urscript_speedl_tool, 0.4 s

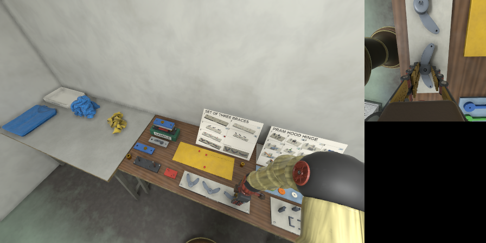R 321 927 231, 0 100 1, 33 -1 94, 31. Base. Camera 975, 0 73 68, 100 0 0

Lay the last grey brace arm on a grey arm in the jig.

speedl(in_tool([0.000, -0.001, 0.006, 0.00, 0.00, 0.00]), a=5)
rq_move(255)
set_base([0.000, 0.000, 0.000])
